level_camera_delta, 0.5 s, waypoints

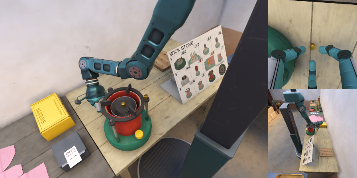R -232 646 503, 0 100 0, -19 0 98, 37, tips 0 -26 152, 23 13 152, -24 14 152. Base. Camera 707, -6 72 69, 100 9 0

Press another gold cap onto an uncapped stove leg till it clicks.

R500518500500500500501t500499500i501501499m500500500 B500500500
